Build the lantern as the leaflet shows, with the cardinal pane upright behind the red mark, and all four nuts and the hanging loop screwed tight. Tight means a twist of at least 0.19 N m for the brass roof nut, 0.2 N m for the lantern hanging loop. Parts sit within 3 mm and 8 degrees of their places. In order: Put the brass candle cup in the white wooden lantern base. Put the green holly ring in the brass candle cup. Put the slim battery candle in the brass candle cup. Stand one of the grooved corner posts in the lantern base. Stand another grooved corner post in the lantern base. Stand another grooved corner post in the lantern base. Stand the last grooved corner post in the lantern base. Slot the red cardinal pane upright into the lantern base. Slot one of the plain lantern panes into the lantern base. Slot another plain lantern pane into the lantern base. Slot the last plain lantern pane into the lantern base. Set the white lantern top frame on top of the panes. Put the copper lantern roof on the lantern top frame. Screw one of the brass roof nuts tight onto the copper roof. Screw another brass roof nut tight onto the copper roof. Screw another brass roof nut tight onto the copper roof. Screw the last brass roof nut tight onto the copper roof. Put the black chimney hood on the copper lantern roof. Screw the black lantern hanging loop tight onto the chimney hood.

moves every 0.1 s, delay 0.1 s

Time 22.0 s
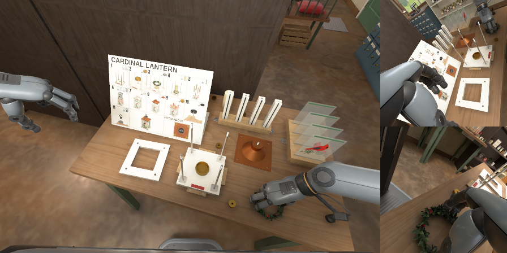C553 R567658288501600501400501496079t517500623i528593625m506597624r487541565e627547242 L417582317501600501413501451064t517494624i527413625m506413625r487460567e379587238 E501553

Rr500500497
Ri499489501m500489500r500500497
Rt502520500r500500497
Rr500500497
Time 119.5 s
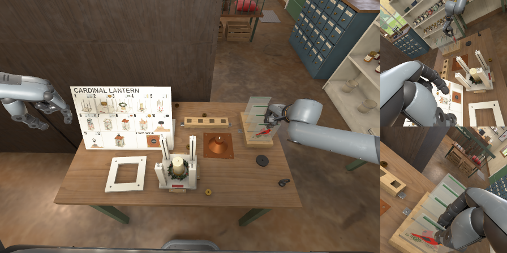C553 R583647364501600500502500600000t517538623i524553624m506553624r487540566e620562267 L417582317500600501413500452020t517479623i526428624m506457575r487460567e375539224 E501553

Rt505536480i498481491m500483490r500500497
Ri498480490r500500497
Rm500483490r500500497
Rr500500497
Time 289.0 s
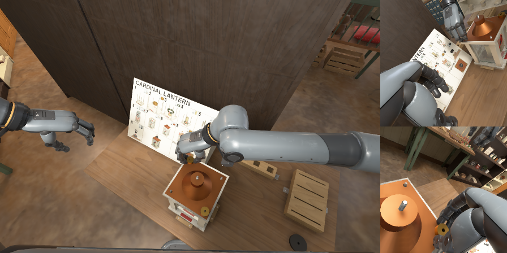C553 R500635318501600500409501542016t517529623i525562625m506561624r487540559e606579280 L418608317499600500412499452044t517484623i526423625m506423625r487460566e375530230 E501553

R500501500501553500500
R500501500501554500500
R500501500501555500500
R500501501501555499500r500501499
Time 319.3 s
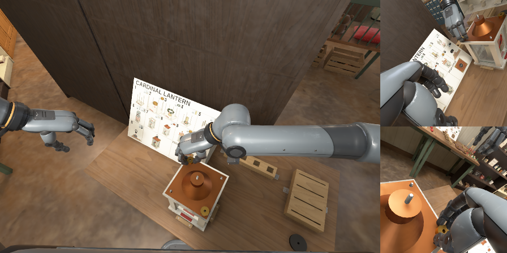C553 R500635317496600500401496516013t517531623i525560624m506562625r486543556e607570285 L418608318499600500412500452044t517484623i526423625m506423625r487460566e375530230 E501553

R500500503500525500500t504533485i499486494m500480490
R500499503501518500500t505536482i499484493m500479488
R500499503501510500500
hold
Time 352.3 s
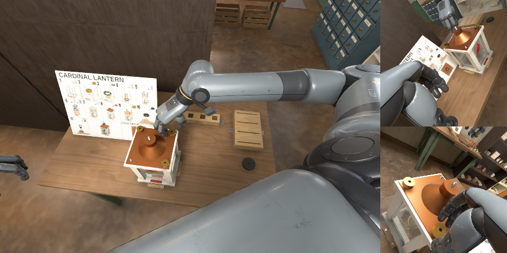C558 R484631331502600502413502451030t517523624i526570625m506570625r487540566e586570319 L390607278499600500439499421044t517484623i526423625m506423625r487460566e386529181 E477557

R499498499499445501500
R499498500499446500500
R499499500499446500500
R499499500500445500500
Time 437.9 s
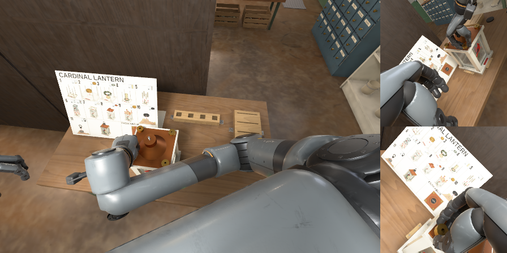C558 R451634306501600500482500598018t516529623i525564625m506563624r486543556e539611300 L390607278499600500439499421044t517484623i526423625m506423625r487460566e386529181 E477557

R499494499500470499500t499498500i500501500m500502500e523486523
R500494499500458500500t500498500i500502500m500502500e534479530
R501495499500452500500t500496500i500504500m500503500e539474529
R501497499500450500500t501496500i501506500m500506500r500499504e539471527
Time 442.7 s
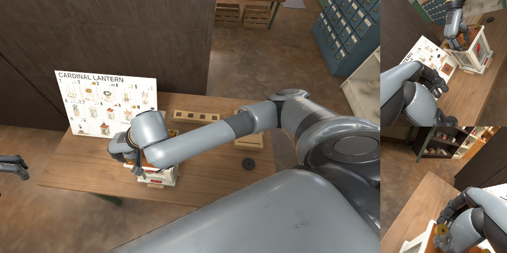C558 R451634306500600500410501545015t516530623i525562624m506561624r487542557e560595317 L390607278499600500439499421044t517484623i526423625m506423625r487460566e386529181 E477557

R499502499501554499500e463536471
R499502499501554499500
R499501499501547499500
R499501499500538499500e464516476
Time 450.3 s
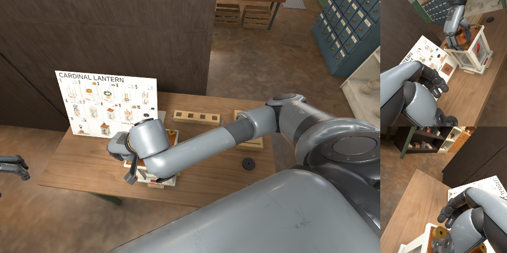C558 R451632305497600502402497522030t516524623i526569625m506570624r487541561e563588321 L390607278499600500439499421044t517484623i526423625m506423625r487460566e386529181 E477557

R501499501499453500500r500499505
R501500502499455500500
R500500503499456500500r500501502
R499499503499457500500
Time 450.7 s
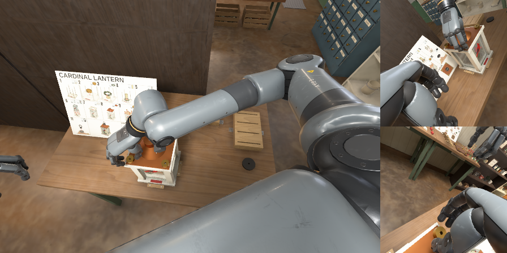C558 R451631306496600499411496455030t517524624i526570625m506570624r487540566e559568331 L390607278499600500439499421044t517484623i526423625m506423625r487460566e386529181 E477557

R499499502499455500500r500500501
R500498500499452500500
R500498499499449499500
R499499500500448499500
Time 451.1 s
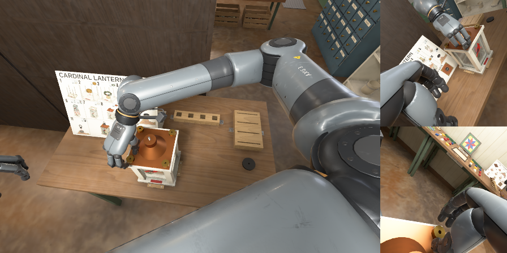C558 R451631306498600497461496408030t517524624i526570625m506570624r487540567e544566333 L390607278499600500439499421044t517484623i526423625m506423625r487460566e386529181 E477557

R499500500500449499500
R500500500500449499500
R500501500500452499500e453496489
R500504500500459499500
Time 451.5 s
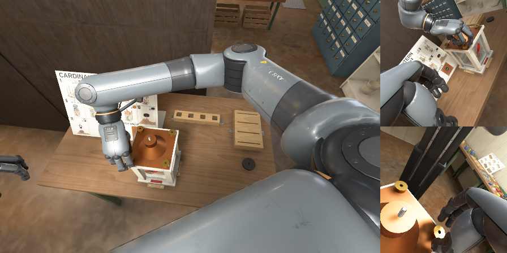C558 R451631306500600495540496409030t517524624i526570625m506570624r487540567e524566330 L390607278499600500439499421044t517484623i526423625m506423625r487460566e386529181 E477557

R500506500501470499500
R501505500501482499500
R501503500500492499500
hold
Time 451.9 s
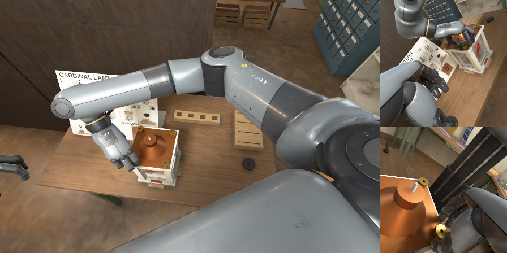C558 R451633306502600496561495421030t517524624i526570625m506570624r487540567e516566327 L390607279499600500439499421044t517484623i526423625m506423625r487460566e386529181 E477557

hold
hold
hold
R500500500501500500500t500506500i499495500m500495500
R501500500
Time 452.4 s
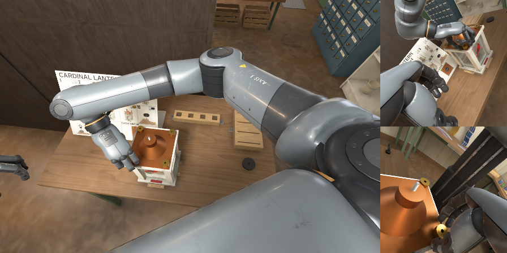C558 R451633306502600496560496420028t517524624i526569625m506569624r487540567e516566327 L390607279499600500439499421044t517484623i526423625m506423625r487460566e386529181 E477557

Rt500506500i499494500m500495500
R501500500500500501500t500501500i499494500m500495500
Ri499494500m500495500
R500500499500501500500i499494500m500495500
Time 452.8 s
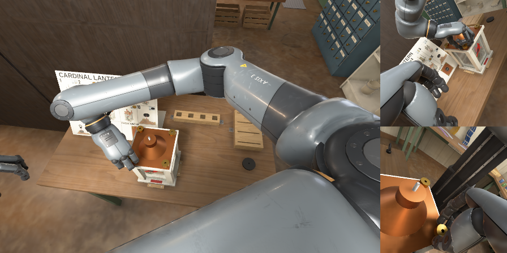C558 R451633306501600497561497420019t517527624i525562625m506563625r487540567e516566327 L390607278499600500439499421044t517484623i526423625m506423625r487460566e386529181 E477557

R500500500500503500500t501510498i500496499m500497499
R500501500500505500500t502526491i499490495m500491495r500500498
R500501500500510500500t505539482i499483492m500485491r500500497
R500500500500519500500t505541480i498481492m500483491e514500506
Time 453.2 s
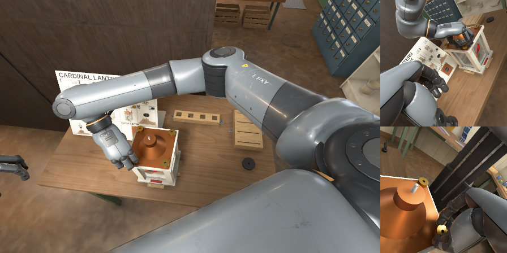C558 R451633306502600497553497415015t516530623i525561624m506562624r487540565e518567327 L390607278499600500439499421044t517484623i526423625m506423625r487460566e386529181 E477557

R500500499500534500500i498481492m500482491r500500497
R500500498500548500500t505538482i498480492m500481491r500500497
R500500498499554501500e551502511
R500500498499555501500r500500497
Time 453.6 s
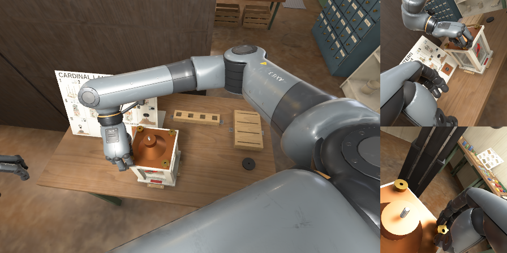C558 R451633306500600497492497400014t516531623i525560624m506563624r487540562e534567332 L390607278499600500439499421044t517484623i526423625m506423625r487460566e386529181 E477557

R499500499500555500500
R498501499500553500500
R498500499500539501500t508538481r500501497
R499500500499523501500
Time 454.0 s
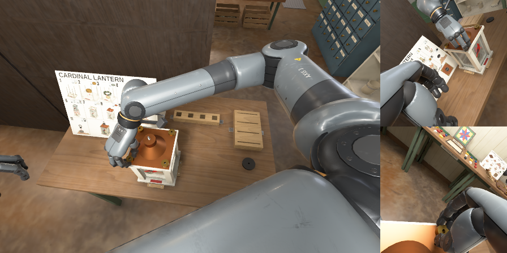C558 R451633306497600498425497434014t515531623i525560624m506563624r487541558e553566333 L390607279499600500439499421044t517484623i526423625m506423625r487460566e386529181 E477557

R498500500499510501500
hold
Rr500502499
R499500500
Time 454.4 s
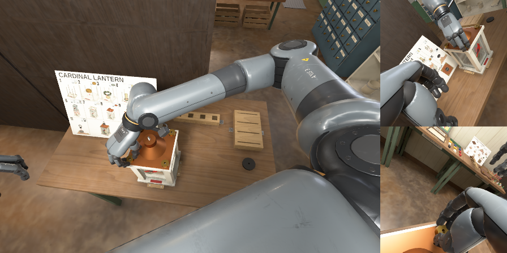C558 R451633306497600498422496438014t516531623i525560624m506562624r487542557e555566332 L390607278499600500439499421044t517484623i526423625m506423625r487460566e386529181 E477557

R499500500500501500500
R499500500500507500500
R499500500500513499500
R499500500500521499500
R499500500500527500500
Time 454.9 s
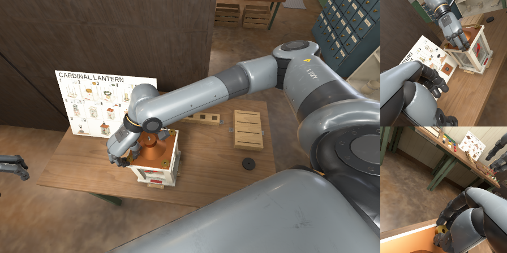C558 R451633306497600498413497450014t517531623i525560624m506562624r486543556e558567331 L390607278499600500439499421044t517484623i526423625m506423625r487460566e386529181 E477557

R499500499500530501500
R499500500500530501500
R499500500500525500500
R499500500501518500500
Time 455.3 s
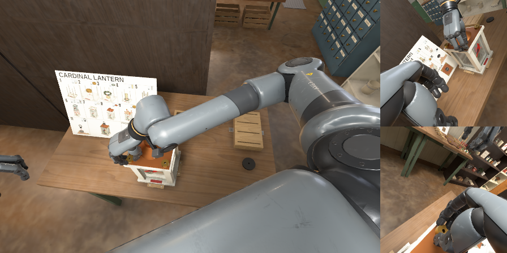C558 R451633305496600499401496491014t517531623i525560624m506563624r486543556e564578326 L390607278499600500439499421044t517484623i526423625m506423625r487460566e386529181 E477557

R499500500501510500500
hold
hold
hold
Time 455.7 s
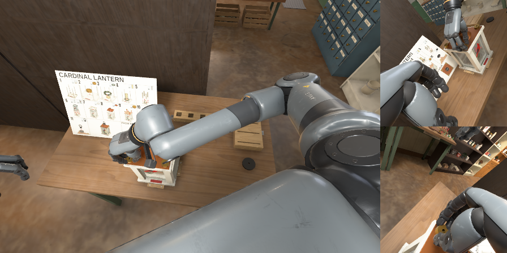C558 R451634306496600500400496503014t517531623i525560624m506563624r486543556e564581325 L390607279499600500439499421044t517484623i526423625m506423625r487460566e386529181 E477557

hold
hold
hold
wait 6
R500500500500507500500
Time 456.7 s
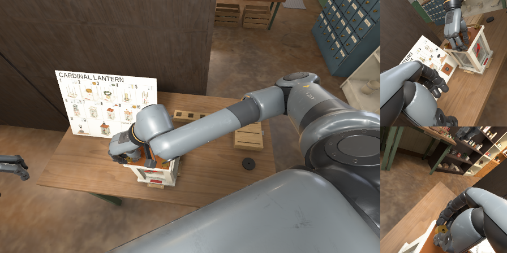C558 R451634306496600501400496503014t517531623i525560624m506563624r486543556e564581325 L390607279499600500439499421044t517484623i526423625m506423625r487460566e386529181 E477557

R499500500500514500500
R499500500500522500500
R500500500500527500500
R500500500500530500500e488524486
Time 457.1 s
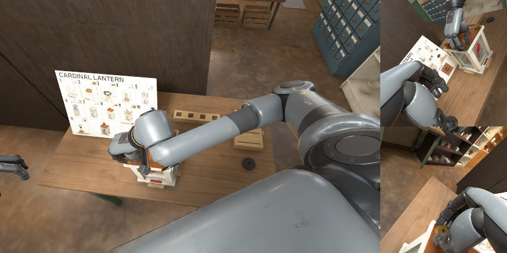C558 R451634306497600501406497533014t517532623i525560624m506563624r486543556e563590320 L390607279499600500439499421044t517484623i526423625m506423625r487460566e386529181 E477557

R500500500500530500500t506537482m500480490
R500500500500524500500
R500500500500518500500
R500500500501510500500
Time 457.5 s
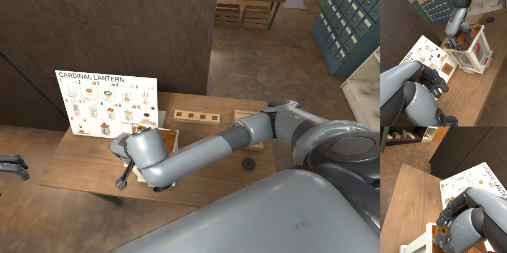C558 R451634306497600502422497563014t517531623i525560624m506563624r486543556e557598314 L390607279499600500439499421044t517484623i526423625m506423625r487460566e386529181 E477557

hold
R501500500500500499500
hold
hold
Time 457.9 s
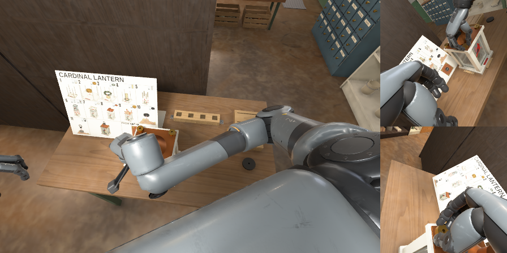C558 R451634305498600503426497567014t517531623i525560624m506563624r486543556e556599314 L390607278499600500439499421044t517484623i526423625m506423625r487460566e386529181 E477557

R501500500500506500500
R501500500500514500500
R500500500500522500500
R500500500500528500500e476515485
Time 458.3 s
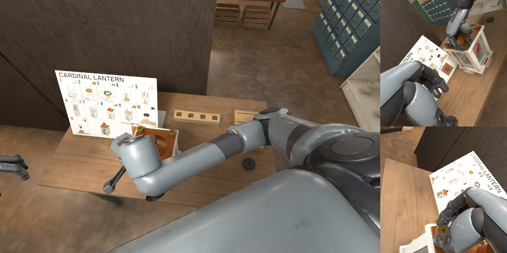C558 R451634305498600503436497576014t517531623i525560624m506563624r486543556e552603311 L390607278499600500439499421044t517484623i526423625m506423625r487460566e386529181 E477557

R501500500500530500500
R501500500500530500500
R501500500500525499500
R502500499500518499500
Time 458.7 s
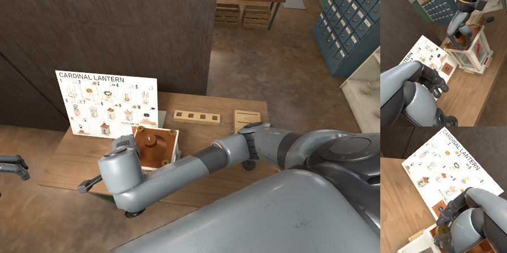C558 R451634306499600503474497596014t515532623i525560624m506564625r486543556e541609303 L390607278499600500439499421044t517484623i526423625m506423625r487460566e387529181 E477557

R502500500500510500500m500478488
R502500500
hold
hold
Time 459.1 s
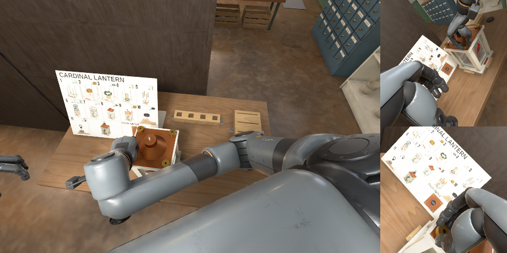C558 R451634305500600504486496599013t513532623i525559624m506564625r486543556e539610301 L390607279499600500439499421044t517484623i526423625m506423625r487460566e387529181 E477557

R503499500500498500500t508529489i499486495m500483492
R503498501500494500500t503510498i500495499m500494498e507496509
R503496501500480500500t500499500i500501500m500501500
R503493501500467500500i500502500
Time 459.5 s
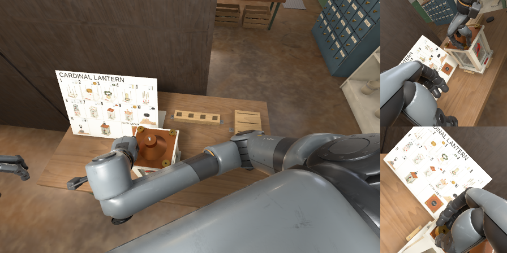C558 R451634306500600504478496598015t514530623i525559625m506564625r486543556e543608305 L390607279499600500439500421044t517484623i526423625m506423625r487460566e387529181 E477557

R503492501500458500500t499500499i500502499m500502500
R502495500500454500500t499500499i500502499m500503500e540470528
R501498500500452500500t500495500i501506500m500506500r500499502e538465527
R500499500499452500500t502493501i501508501m500506500r500499505
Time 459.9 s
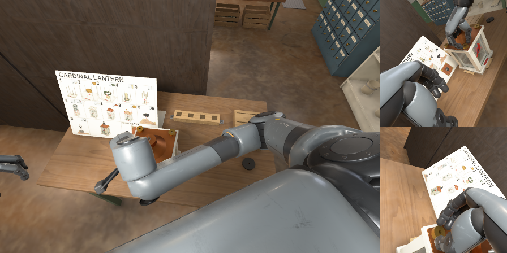C558 R451632306499600503425497567019t513529623i525562624m506567625r486543556e557597316 L390607279499600500439499421044t517484623i526423625m506423625r487460566e386529181 E477557

R500499500499452501500t503495501m500503500r500499505
R500499500499453501500r500499505
R501501500499458501500m500499500r500499505
R500504500499465501500t501500500r500499505
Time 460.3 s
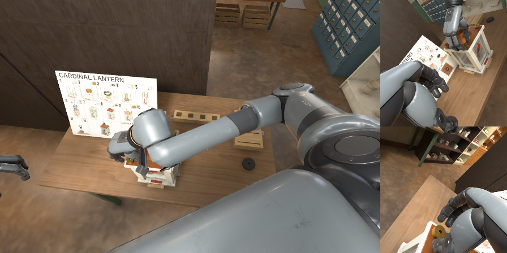C558 R451632306498600501400498504031t516523624i526570625m506571625r487541562e564580325 L390607279499600500439499421044t517484623i526423625m506423625r487460566e386529181 E477557

R500504501499477501500
R500503501499489501500
R500501500499496501500
hold
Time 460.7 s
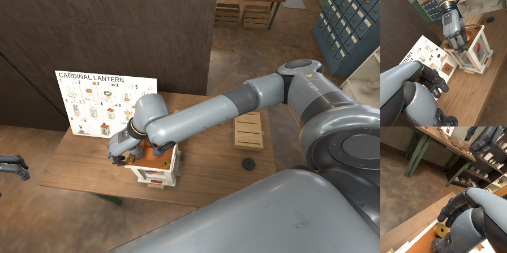C558 R451634306497600499403497475030t517523624i526570625m506570625r487541566e563574328 L390607278499600500439499421044t517484623i526423625m506423625r487460566e386529181 E477557

hold
hold
hold
hold
R500499499t500504500i500496500m500497500
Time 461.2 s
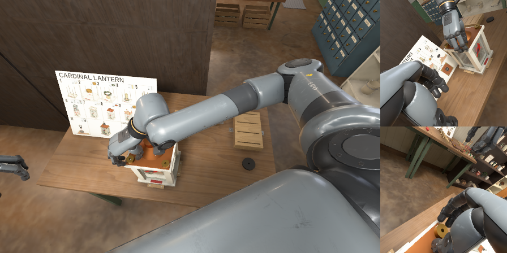C558 R451634306497600499403496475030t517523624i526570625m506570625r487541566e563574328 L390607278499600500439499421044t517484623i526423625m506423625r487460566e386529181 E477557

R501499498501499500500t500506500i499494500m500495500
Rm500495500e500496502
Rt500505500i499494500m500495500
R500500500500501501500t500505500i499494500m500495500
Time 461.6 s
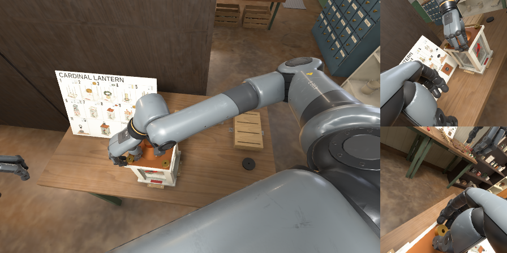C558 R451633305497600500403497474020t517528624i525564625m506565625r487541566e562573329 L390607278499600500439499421044t517484623i526423625m506423625r487460566e386529181 E477557

Rt500500499i499494500m500499500
R500500500500502500500t500502499i500498499m500499499
R500500500500504500500t502517495i499492497m500492497r500500499
R500500500500509500500t503529490i499487495m500486494r500500497
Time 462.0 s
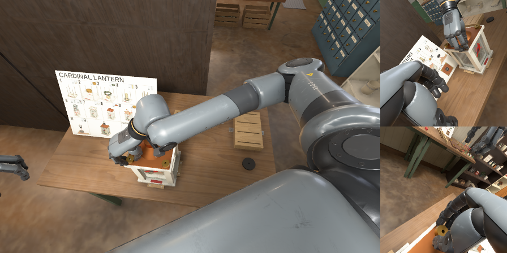C558 R451633305496600500402496479016t516529623i525560625m506563625r487541566e563575328 L390607279499600500439499421044t517484623i526423625m506423625r487460566e386529181 E477557

R500500500500514500500t504530489i499486495m500486494
R500500500500518500500i499486495m500486494r500500497
R499500501500520500500t506529488i499486494r500500497
R499500501500519500500t507531487i499485494m500484493
